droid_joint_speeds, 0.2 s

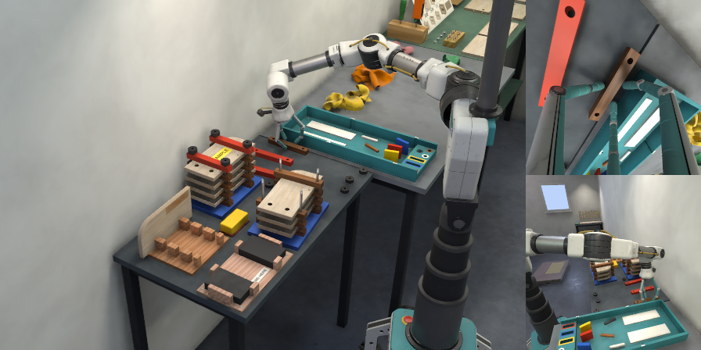R joints 93 47 -116 56 -91 78 -58, 613 -477 26, -11 -28 -95, -34 -89 30, 41, tips 0 -27 199, 24 13 199, -23 14 199. Torso joints 361. Base. Camera 239 1747 1437, 17 -80 -57, -98 -21 0

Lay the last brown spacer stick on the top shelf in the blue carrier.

[-0.09, 0.22, 0.17, 0.05, 0.23, -0.20, -0.22, 0.76, 0.000, 0.000, 0.000, 0.000, 0.000, 0.000, 0.000, 0.000, 0.000, 0.000, 0.000, 0.000, 0.00]
